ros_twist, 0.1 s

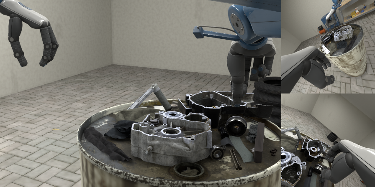R 741 -448 134, 22 4 -98, 97 14 22, 44, tips 22 34 176, 33 99 178, 9 99 178, -14 57 94, -30 55 85. L 617 165 194, -1 -1 -100, -55 84 0, 38, tips 21 -37 177, 30 -96 178, 6 -97 178, -18 -97 173, -39 -100 155. Camera -121 -595 366, 86 44 -27, 46 -89 0

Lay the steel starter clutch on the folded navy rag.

right_twist: {linear: {x: 0.031, y: 0.003, z: -0.094}, angular: {x: 0.00, y: 0.00, z: 0.00}}
right_gripper: {position: 0.044}
right_thumb: {thumb_x: 0.000, thumb_y: 0.000, thumb_z: 0.000}
right_index: {index_x: 0.000, index_y: 0.000, index_z: 0.000}
right_middle: {middle_x: 0.000, middle_y: 0.000, middle_z: 0.000}
right_ring: {ring_x: 0.000, ring_y: 0.000, ring_z: 0.000}
right_little: {little_x: 0.000, little_y: 0.000, little_z: 0.000}
left_twist: {linear: {x: 0.000, y: 0.000, z: 0.000}, angular: {x: 0.00, y: 0.00, z: 0.00}}
left_gripper: {position: 0.038}
left_thumb: {thumb_x: 0.000, thumb_y: 0.000, thumb_z: 0.000}
left_index: {index_x: 0.000, index_y: 0.000, index_z: 0.000}
left_middle: {middle_x: 0.000, middle_y: 0.000, middle_z: 0.000}
left_ring: {ring_x: 0.000, ring_y: 0.000, ring_z: 0.000}
left_little: {little_x: 0.000, little_y: 0.000, little_z: 0.000}
